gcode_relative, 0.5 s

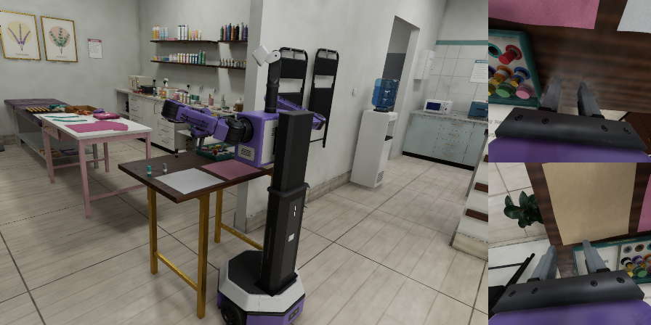R 329 -359 182, 0 0 -100, 0 100 0, 50. L 487 114 97, 26 -3 -96, 12 99 0, 34. Base. Camera -880 1212 579, 63 -71 -31, -73 -68 7

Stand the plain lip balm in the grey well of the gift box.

T2 G91 G1 X-23.6 Y103.5 Z0.4 A-0.2 B0.6 C2.6 S33.8
